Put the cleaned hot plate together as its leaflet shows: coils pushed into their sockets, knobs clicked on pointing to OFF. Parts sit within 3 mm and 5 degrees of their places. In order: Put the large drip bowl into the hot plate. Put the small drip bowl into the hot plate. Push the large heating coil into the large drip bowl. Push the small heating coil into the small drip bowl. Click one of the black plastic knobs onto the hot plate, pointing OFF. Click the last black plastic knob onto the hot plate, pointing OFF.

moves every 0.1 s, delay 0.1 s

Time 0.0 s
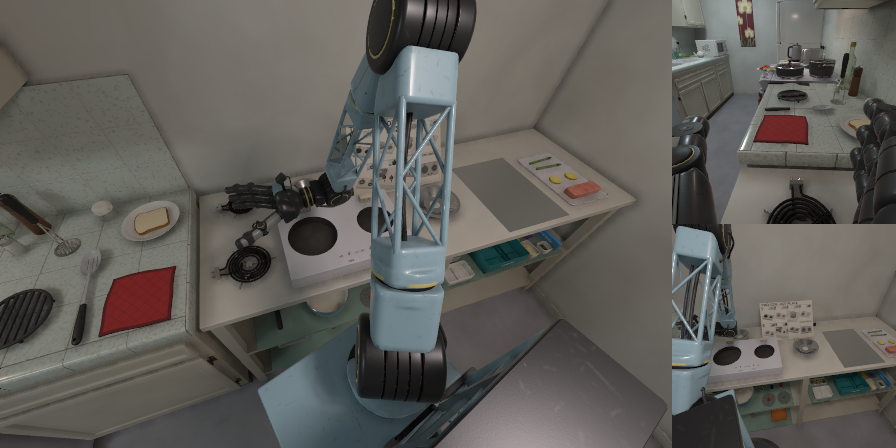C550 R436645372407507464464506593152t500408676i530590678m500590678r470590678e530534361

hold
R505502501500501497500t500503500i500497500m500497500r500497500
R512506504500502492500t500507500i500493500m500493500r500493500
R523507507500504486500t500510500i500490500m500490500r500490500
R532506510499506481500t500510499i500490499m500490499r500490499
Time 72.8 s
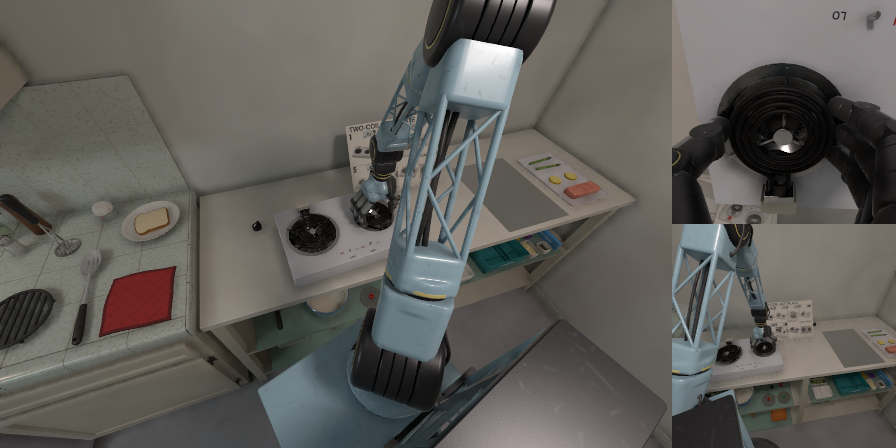C550 R537692421500600501407500463109t500433676i530553678m500565678r470562678e547529352

Rt500476500i500559487m500517502r500548488
Rt500476498i500551484m500522498r500546484
Rt500483497i500536480m500515497r500533482
Rt500493498i500519487m500509498r500518487
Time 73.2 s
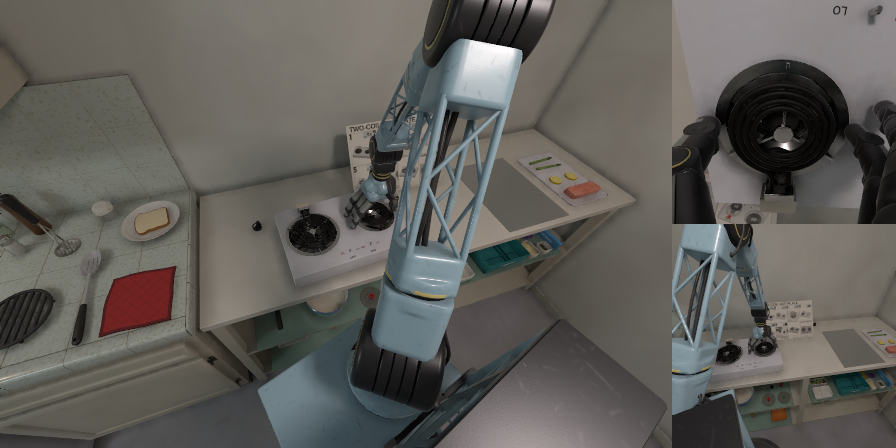C550 R537692421500600501407500463143t500415678i530606670m500581680r470607670e547529352

Ri500510493r500507494
Ri500504496r500505496
R499493500t500499500i500501499
R498480500500501500500
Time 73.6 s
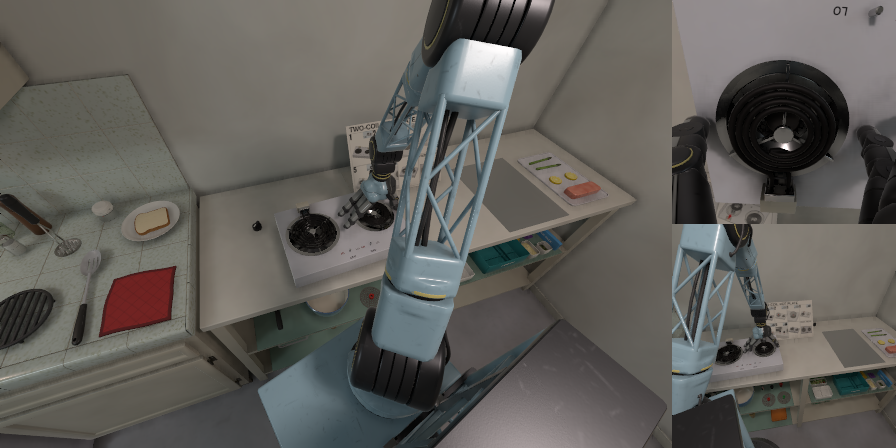C550 R537692421500600501407500463152t500408676i530624658m500591678r470622659e546529352

R490469501503505499500t500503500m500496500
R476464503508511499500t500507500m500493500
R463468505511516500500t500510500m500491500
R458476506511518502500t500510499m500490499
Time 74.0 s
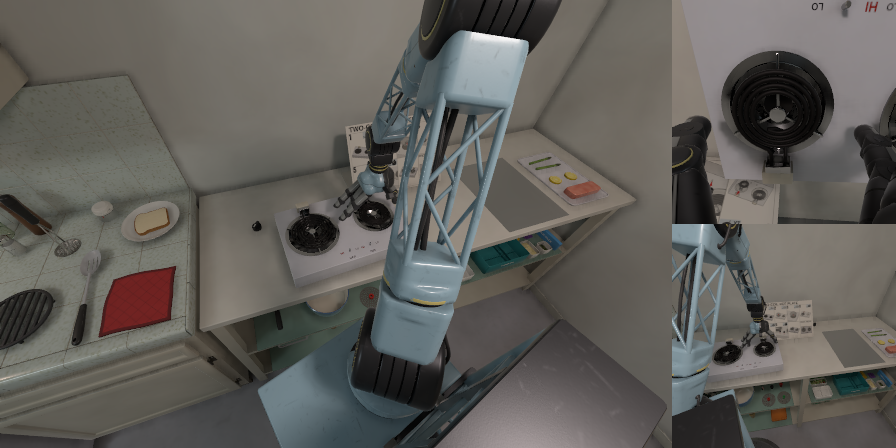C550 R532681422501600507404503471152t500411677i530625657m500586679r470625657e541523343

R457483506511519504500t500509499m500490499
R453486508511521507500t500508500m500490500
R446488508510523511500t500507500m500490500
R442490510508525514500t500507500m500489500
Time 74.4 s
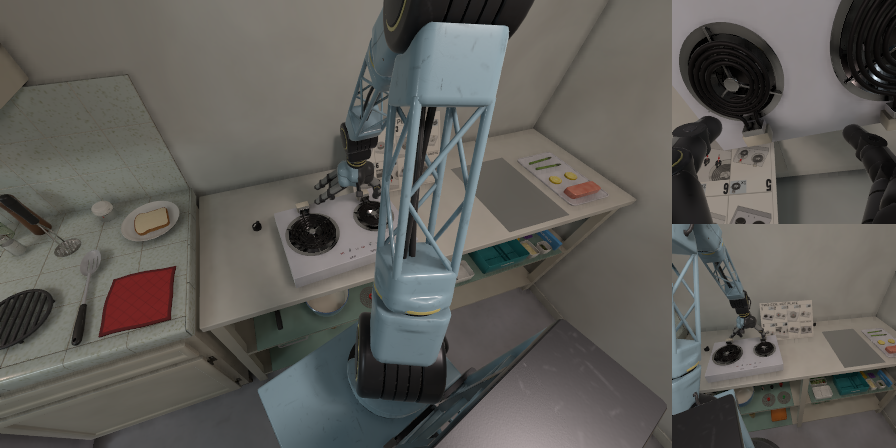C550 R513673425500597523400500500128t500422676i530625657m500573678r470625657e529518334

R439493511504526514500t500507500m500488500
R438495512501526514500t500507499m500488500
R438498511499525513500t500507499m500489500
R440500511498525513500t500508499m500489500
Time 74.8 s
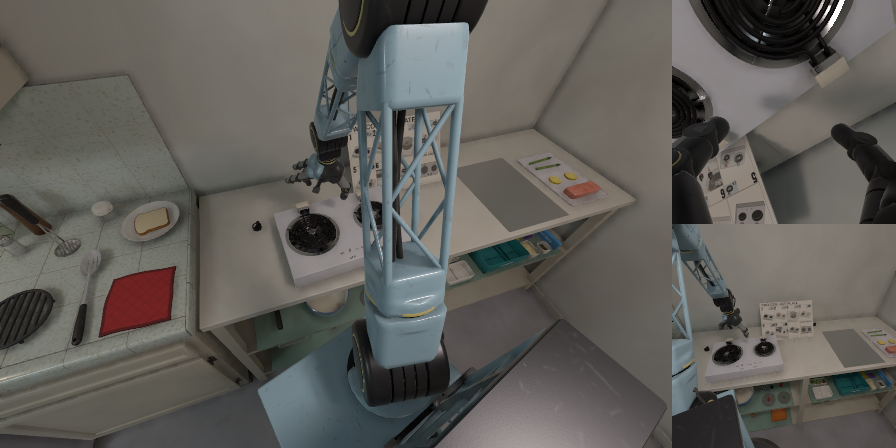C550 R488669429492595531409481537106t500430676i530625657m500560678r470625657e517518334

R439502511497526513500t500508500m500489500
R441503511496525511500t500509500m500488500
R448504510495521506500t500510500m500488500e467514511
R454505509495519503500t500510500m500488500e468515512
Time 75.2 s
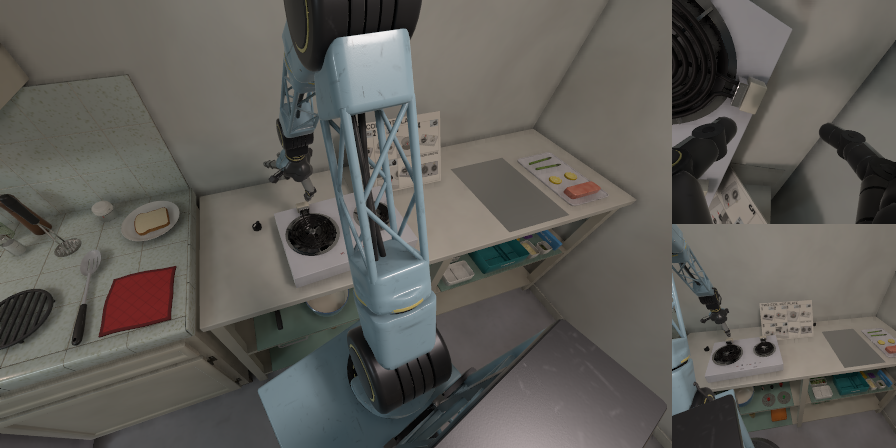C550 R465670433488594531430470565088t500437676i530625657m500549678r470625657e503522338

R458507508494519499500t500509500m500495500e464518512
R458508508493519494500t500509500m500495500e460523514
R459509508493518491500t500510500m500496500e457528516
R462510508494517489500t500512500e458532519
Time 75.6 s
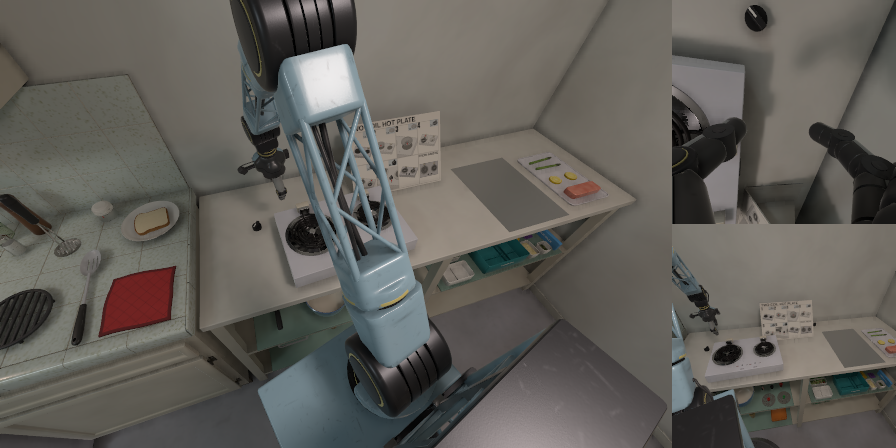C550 R444672437497597523456478587065t500449676i530625657m500537678r470625657e488530343

R466512507495516487500t500512500e459536522
R467514507495515485500t500502500i500499501m500495499r500499501e457542522
R469515507496515484500t500508498i500495504m500484496r500495504e458547523
R473518506497513484500t500502500i500499500m500501500r500499500e462549522
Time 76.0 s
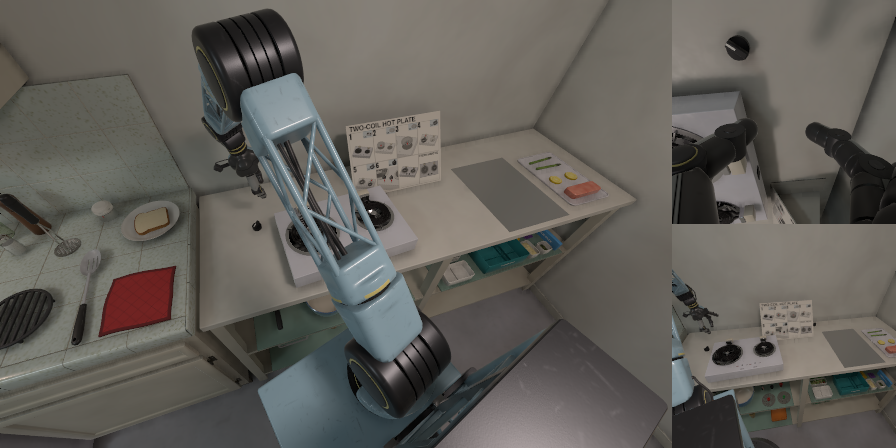C550 R430677440520597513476492597049t500460676i530625657m500533678r470625657e470545352

R478520505497511485500t500503500i500501499m500501500r500501499
R482521503498508487500t500502501m500509502
R487522502499505490500
R494517501500502494500
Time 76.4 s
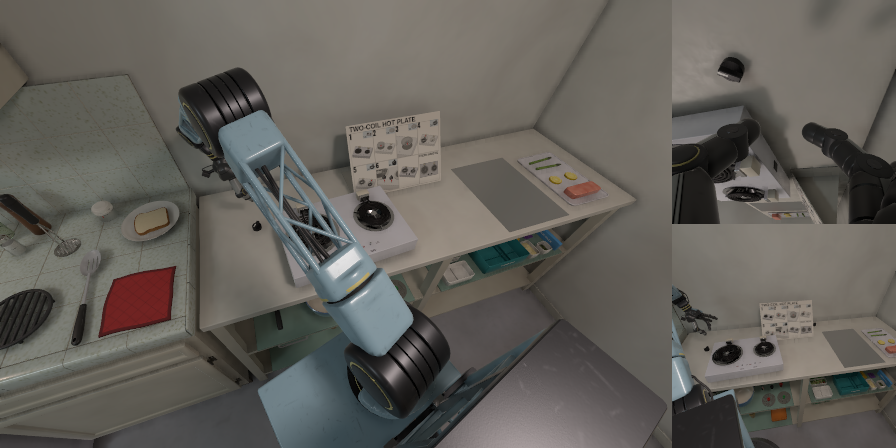C550 R421683441540592505491499600044t500463675i530624657m500530677r470624657e455566359

R498509501
R500502500500500500500
hold
hold
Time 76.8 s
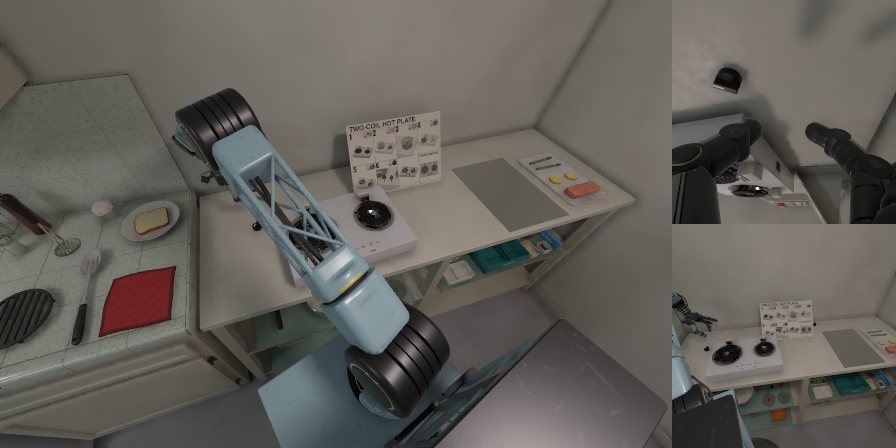C550 R418689442547588503494500600046t500465676i530625657m500533678r470625657e450573361

R502499493501503505500
R505499484503507511500
R509500475504512518500
R510502469504514523500
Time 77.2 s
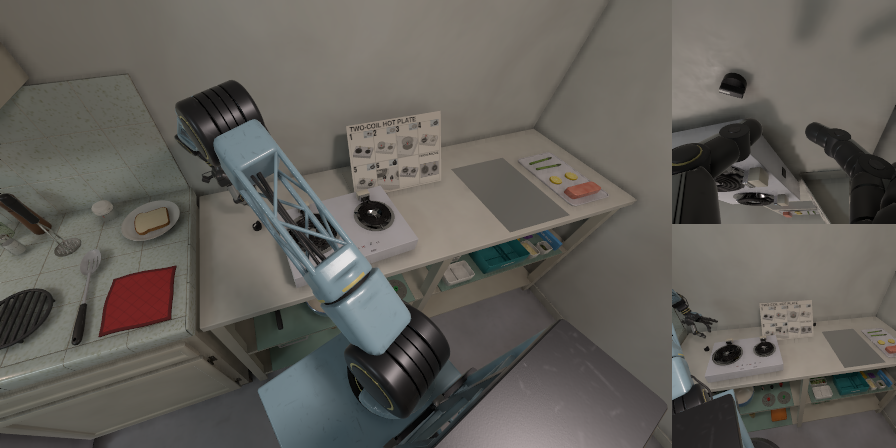C550 R419689439543590502497499600046t500465676i530625657m500533678r470625657e454567359

R510506468502515524500
R510509469501515523500
R507513477500512517500
R505514485500508511500
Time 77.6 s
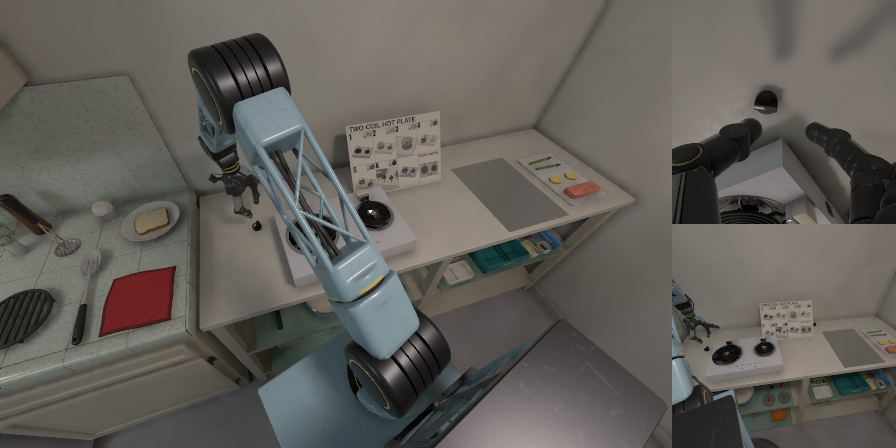C550 R422692427514599501518496598046t500465676i530625657m500533678r470625657e468548355

R502510493499504506500
R501504498
hold
hold
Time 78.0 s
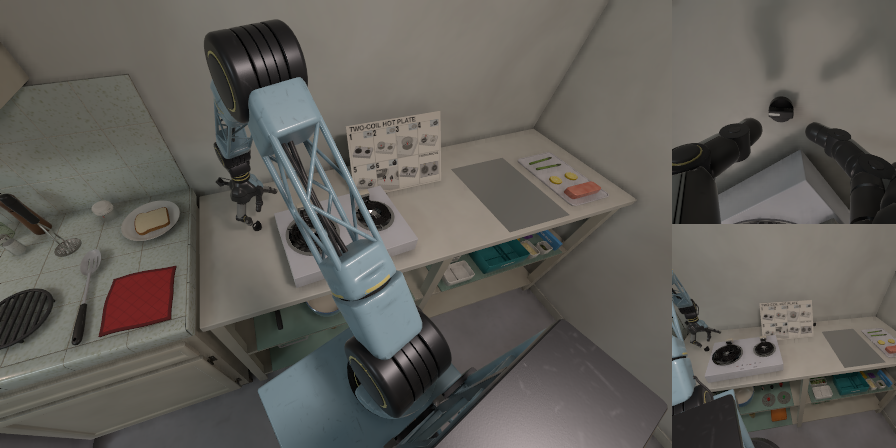C550 R424696422500600500528500596046t500465676i530625657m500533678r470625657e473546355

R500511499500501500500
R501521498
R500523498
R500518499
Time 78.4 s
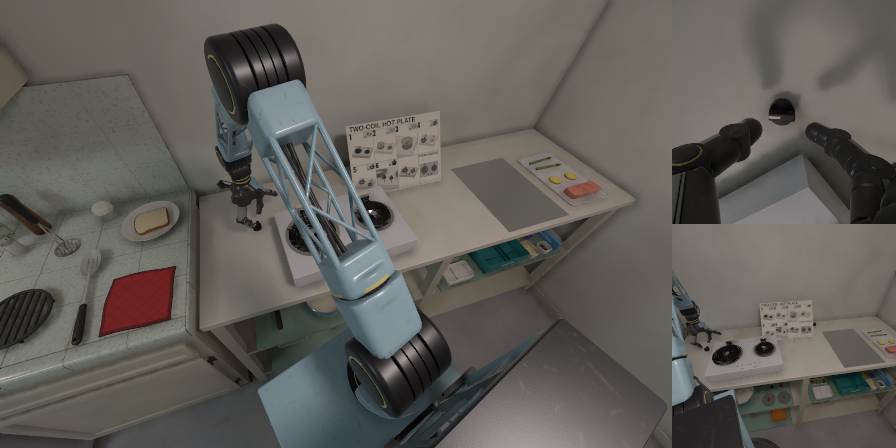C550 R424701421500600500529500596046t500465676i530625657m500533678r470625657e472548357

R500515499
R500514500
R500508500
R500502500
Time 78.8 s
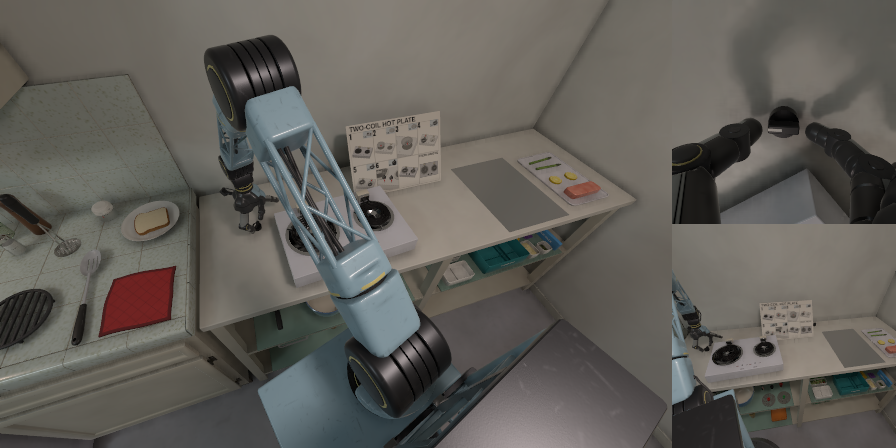C550 R424708421500600500529500596046t500465676i530625657m500533678r470625657e470552359

hold
hold
Rt500502500m500499500
Rt500505500m500495500
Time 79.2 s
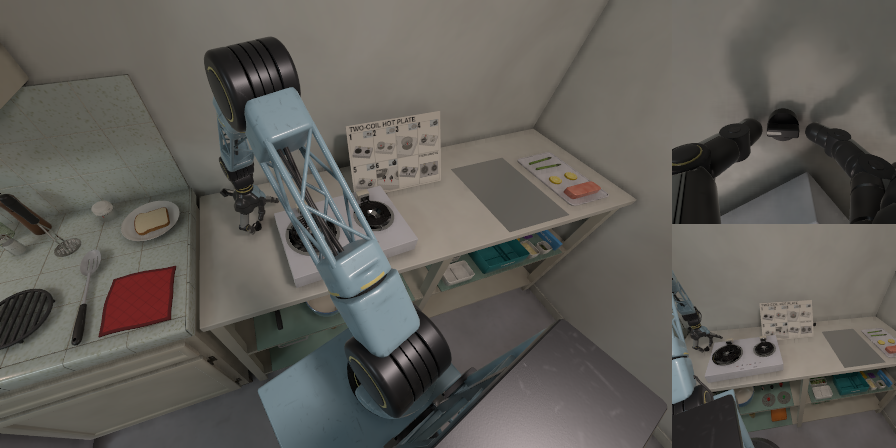C550 R424708421500600500529500596046t500465676i530625657m500533678r470625657e470552360

Rt500505500
Rt500505500m500495500
Rt500505500m500495500
Rt500505500m500495500
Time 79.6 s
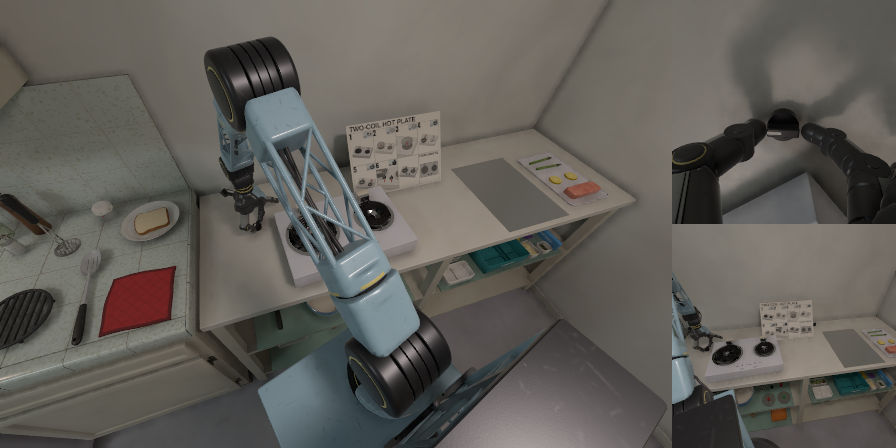C550 R424708421500600500529500596035t500470676i530625657m500528678r470625657e470552360

Rt500505500m500495500
Rt500504499i500499501m500494499r500499501
Rt500512496i500494505m500481493r500494505
Rt500520492i500493506m500468486r500493506
R500499500t500523491i500492506m500465484r500492506
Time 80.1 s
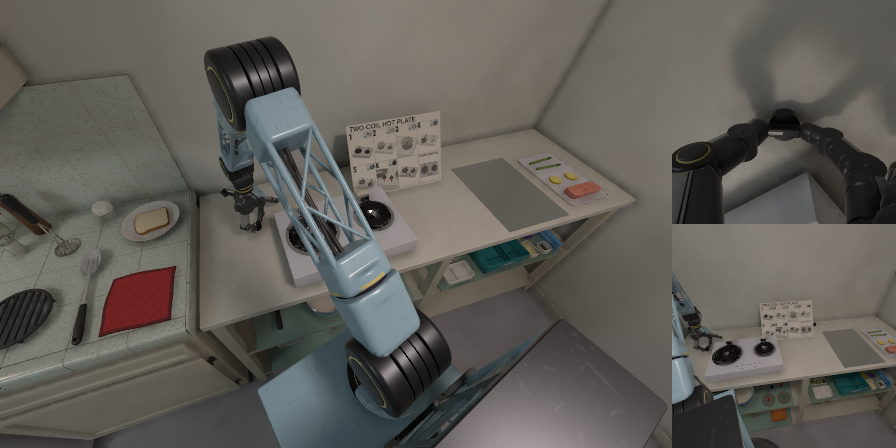C550 R424708421500600500529500596030t500472676i530624657m500526678r470624657e470552360

R500489500t500524490i500492506m500465484r500492506
R500478500t500523491i500492506r500492506
R501474500i500492505r500492505
R501478500i500492505r500492505
